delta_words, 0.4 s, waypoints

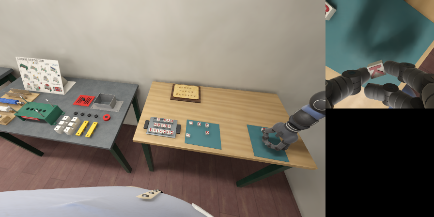R 623 733 337, 1 100 -1, 32 -1 -95, 5, tips 0 -26 177, 15 15 177, -15 -11 160. Base. Camera 798, -1 77 64, 100 1 0

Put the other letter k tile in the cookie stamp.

R left 146 up 18 away 48 tipnear 1 cw 12 close 5t500503499i500497499m500500500 B500500500
